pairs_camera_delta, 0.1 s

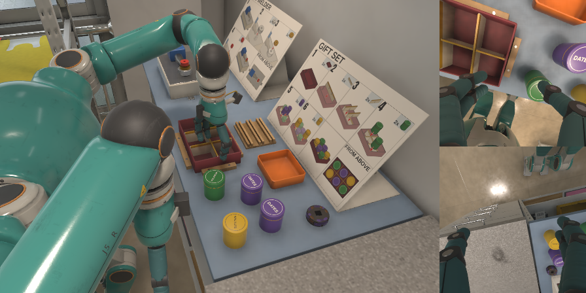R -85 166 490, 0 76 65, -14 -64 75, 126, tips 0 -75 146, 12 74 147, -12 74 147. L -16 -5 847, 0 75 66, 54 56 -63, 75, tips 0 47 145, 12 -46 147, -12 -46 146. Base. Camera 1517, 0 -76 -65

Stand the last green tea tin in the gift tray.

R: position x=+0 y=+0 z=+0 rotation rx=+0.1 ry=+0.0 rz=+0.0 | L: position x=+1 y=+32 z=-31 rotation rx=-0.4 ry=-0.1 rz=-0.2 grip=+1 thumb thumb_x=+0 thumb_y=+0 thumb_z=+0 index index_x=+0 index_y=-1 index_z=+0 middle middle_x=+0 middle_y=+0 middle_z=+0 | base forward=+0 left=+0 turn_left=+0.0
